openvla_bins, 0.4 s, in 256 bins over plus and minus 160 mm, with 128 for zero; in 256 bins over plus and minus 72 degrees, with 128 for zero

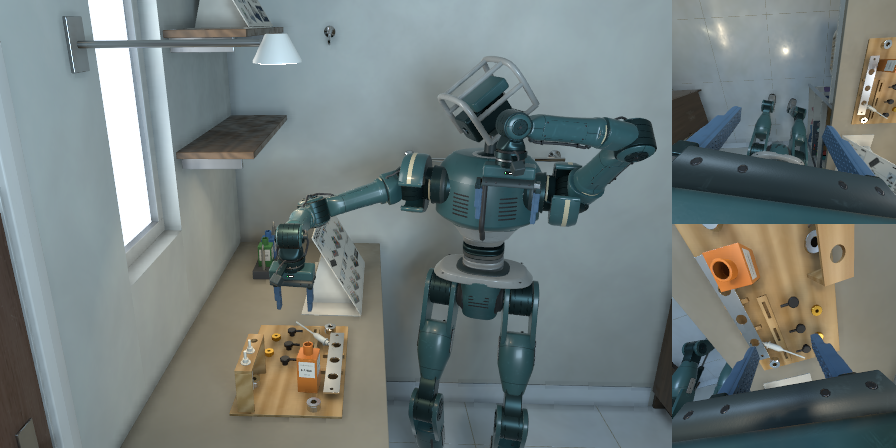R -108 212 1477, 2 88 48, -99 -5 13, 70. L 388 -19 1294, 1 94 33, -95 -10 31, 110. Base. Camera 1683, -1 -94 -34

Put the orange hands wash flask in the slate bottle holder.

151 176 73 115 129 129 163 128 128 128 128 128 128 255 128 128 128
